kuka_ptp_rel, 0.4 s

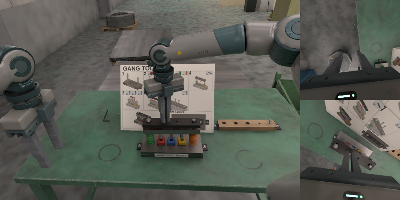R joints 125 7 -116 80 -51 80 57, 616 15 1013, 0 0 -100, 6 -100 0, 8. L joints 148 57 -124 107 -58 98 113, 486 379 1087, 0 1 -100, 94 -35 0, 57. Torso joints 562. Base. Camera 45 193 1485, 82 -18 -54, -26 -96 -7

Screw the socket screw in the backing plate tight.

R: PTP_REL {A1 0.45, A2 0.37, A3 0.18, A4 0.29, A5 0.06, A6 -0.19, A7 0.32}
R: GRIP(22.5)
